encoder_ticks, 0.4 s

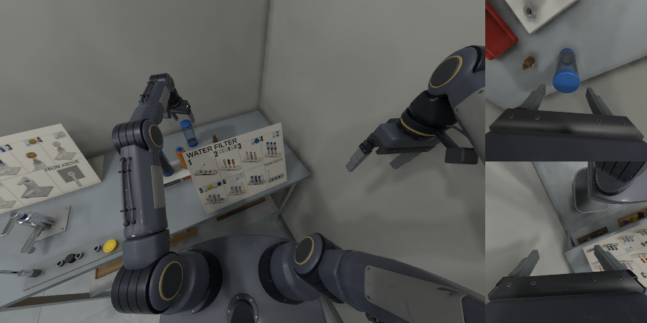R joints 34 -20 16 99 -14 93 -20, 260 -358 382, 0 0 -100, 0 100 0, 110. L joints -3 63 -13 29 -4 72 -18, 733 243 183, 26 -6 -96, 24 97 0, 80. Torso joints 575. Base. Camera 46 -6 720, 59 -4 -80, -7 -100 0
2433,1823,2228,3173,1893,3111,1820,110,2017,2765,1895,2383,2007,2866,1845,80,575,0,0,2048

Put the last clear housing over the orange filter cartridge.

2433,1823,2228,3173,1893,3111,1820,110,2032,2796,1899,2428,2008,2787,1844,80,575,0,0,2048
